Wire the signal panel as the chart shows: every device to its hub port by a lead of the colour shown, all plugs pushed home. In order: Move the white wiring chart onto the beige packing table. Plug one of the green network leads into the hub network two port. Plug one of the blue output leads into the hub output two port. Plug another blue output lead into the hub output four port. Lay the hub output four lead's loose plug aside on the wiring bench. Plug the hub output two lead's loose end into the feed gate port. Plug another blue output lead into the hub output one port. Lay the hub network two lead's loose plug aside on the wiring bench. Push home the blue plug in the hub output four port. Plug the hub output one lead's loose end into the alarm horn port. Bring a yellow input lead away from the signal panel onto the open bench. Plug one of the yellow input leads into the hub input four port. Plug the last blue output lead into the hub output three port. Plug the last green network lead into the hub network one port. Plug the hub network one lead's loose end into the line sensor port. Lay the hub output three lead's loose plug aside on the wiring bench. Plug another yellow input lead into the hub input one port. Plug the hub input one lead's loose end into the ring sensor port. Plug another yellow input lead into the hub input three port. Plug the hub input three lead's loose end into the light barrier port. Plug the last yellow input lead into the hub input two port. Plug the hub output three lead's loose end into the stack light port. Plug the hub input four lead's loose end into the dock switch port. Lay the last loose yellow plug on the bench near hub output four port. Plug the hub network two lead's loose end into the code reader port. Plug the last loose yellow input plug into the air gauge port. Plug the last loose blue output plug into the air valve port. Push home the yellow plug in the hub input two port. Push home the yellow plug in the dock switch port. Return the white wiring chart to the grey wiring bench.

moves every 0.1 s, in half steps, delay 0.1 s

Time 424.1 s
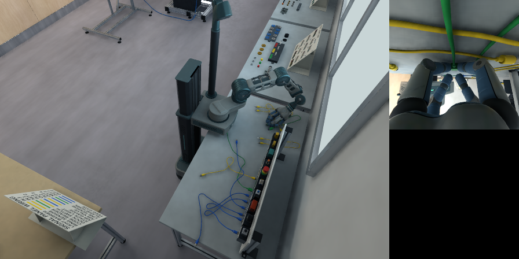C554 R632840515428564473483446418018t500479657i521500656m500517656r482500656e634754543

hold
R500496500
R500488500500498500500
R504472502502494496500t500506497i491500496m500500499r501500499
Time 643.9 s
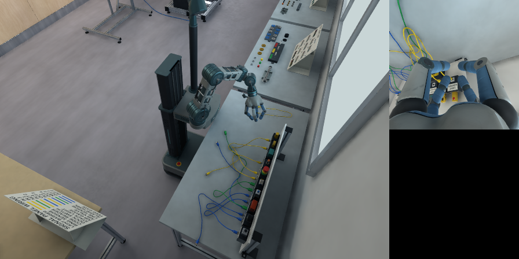C554 R595796493524587457591465479033t500474657i526500658m500526657r474500657e519713500

R514508531507536504500e559510520
R514508531507536504500
R512508530507536504500
R515508529506536501500
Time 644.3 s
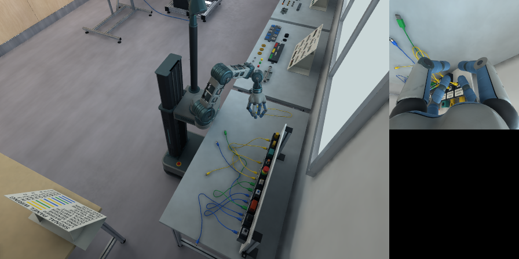C554 R598797499510590458583469453033t500474657i526500658m500526657r474500657e532715504

R515510529506536501500
R515510529506536501500
R515512528507536499500
R515512528505536498500
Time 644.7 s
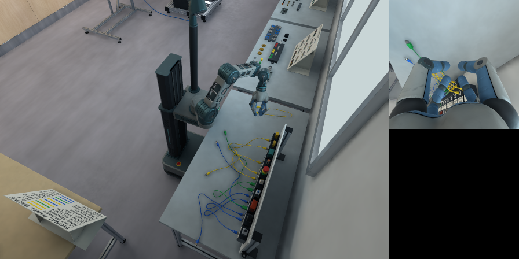C554 R601799506498592461567472431033t500474657i526500658m500526657r474500657e542719509

R515512528504536500500
R517514528504536500500
R519514529504536497500
R519514529504536497500
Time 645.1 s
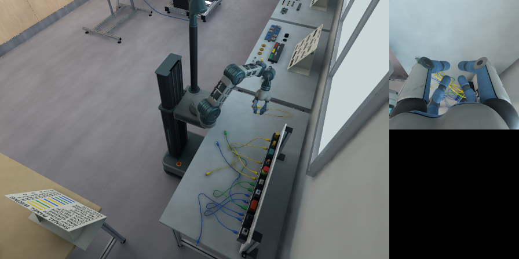C554 R604802512488593466545475415033t500474657i526500658m500526657r474500657e551724513

R519516529503538499500
R521518530502538501500
R523518531500536500500
R523520531497536501500
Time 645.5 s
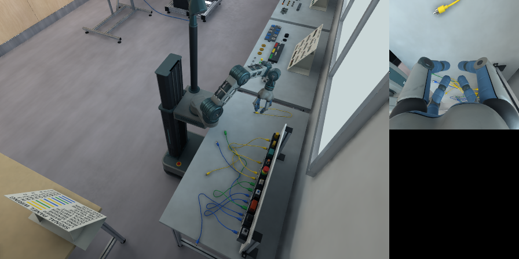C554 R608806519480594472520476405033t500474657i526500658m500526657r474500657e561729518

R522520528497536501500
R524518527496536503500
R523518525497536505500
R523518527496536507500
